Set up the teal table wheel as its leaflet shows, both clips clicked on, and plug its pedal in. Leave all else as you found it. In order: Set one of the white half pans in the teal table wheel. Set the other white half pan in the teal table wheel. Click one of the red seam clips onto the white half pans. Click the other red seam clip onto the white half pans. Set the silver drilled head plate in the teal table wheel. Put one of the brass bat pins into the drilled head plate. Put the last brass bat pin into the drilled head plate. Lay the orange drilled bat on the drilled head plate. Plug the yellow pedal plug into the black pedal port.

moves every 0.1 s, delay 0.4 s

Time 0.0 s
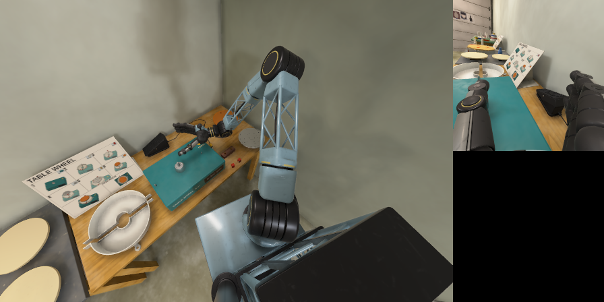C554 R435673393403507475474486596152t500408676i530590678m500590678r470590678e553568385

hold
R499499499501500499500t500503500i500497500m500497500r500497500
R498497497502500498500t500507500i500493500m500493500r500493500
R496493492504500496500t500510500i500490500m500490500r500490500
R495490488506500493500t500510499i500490499m500490499r500490499
R492486484508500490500t500509499i500490499m500490499r500490499
R490483480510501488500t500508500i500490500m500490500r500490500
R488482477512501487500t500507500i500489500m500489500r500489500
R488483475512500486500t500507500i500489500m500489500r500489500
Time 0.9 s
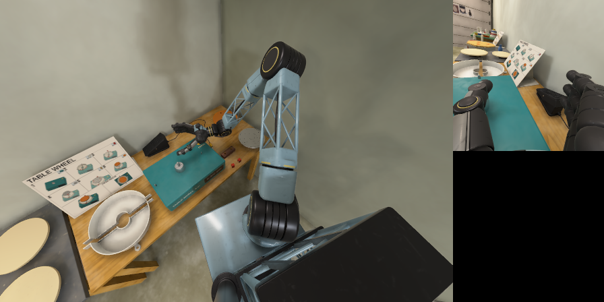C554 R433671390404512476474483595142t500416677i530581679m500581679r470581679e552564383

R487485474512499486500t500507500i500488500m500488500r500488500
R487488472512499487500t500507499i500489500m500489500r500489500
R487491470512499487500t500508499i500488500m500488500r500488500
R487493468511498487500t500509499i500488500m500488500r500488500
R487495466511497488500t500509500i500488500m500488500r500488500
